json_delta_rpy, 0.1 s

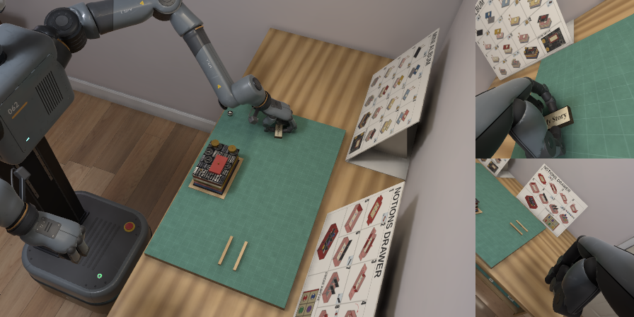R 439 -301 287, 0 0 -100, 99 17 0, 0, tips 23 44 80, 23 47 124, 6 44 75, -13 41 66. L 681 391 17, 0 1 -100, -87 -49 -1, 10, tips 17 -27 107, 25 -64 109, 6 -44 69, -13 -40 60. Base. Camera 920 -566 1205, -22 55 -81, 93 38 0

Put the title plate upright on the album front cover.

{"right": {"grip": 0.01}, "left": {"position": {"x": -0.1, "y": -0.1, "z": 5.4}, "grip": 0.00, "middle": {"middle_x": 0.0, "middle_y": 0.0, "middle_z": -1.0}, "ring": {"ring_x": 0.0, "ring_y": -0.5, "ring_z": -1.0}}}
